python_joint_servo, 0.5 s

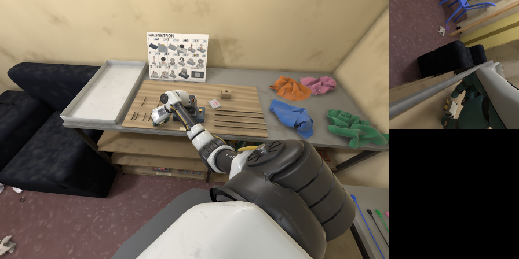R joints 27 14 77 46 -78 -88, 573 -252 29, 38 -9 -92, 22 98 0, 21, tips 15 22 124, 15 72 126, 7 43 74, -10 40 66, -21 39 59. Torso joints 442. Base. Head -41 53. Camera 49 -52 677, 45 -39 -80, -65 -76 0
arm.servo_j([0.474, 0.246, 1.343, 0.812, -1.361, -1.531])
arm.gripper.move(0.021)
arm.move_thumb(0.015, 0.022, 0.124)
arm.move_index(0.015, 0.072, 0.126)
arm.move_middle(0.007, 0.043, 0.074)
arm.move_ring(-0.010, 0.040, 0.066)
arm.move_little(-0.021, 0.039, 0.059)
torso.move(0.442)
base.move(0.000, 0.000, 0.000)
head.move(-0.710, 0.926)

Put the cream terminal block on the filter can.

arm.servo_j([0.471, 0.245, 1.337, 0.812, -1.355, -1.537])
arm.gripper.move(0.013)
arm.move_thumb(0.015, 0.027, 0.124)
arm.move_index(0.015, 0.067, 0.126)
arm.move_little(-0.022, 0.039, 0.059)
head.move(-0.709, 0.926)
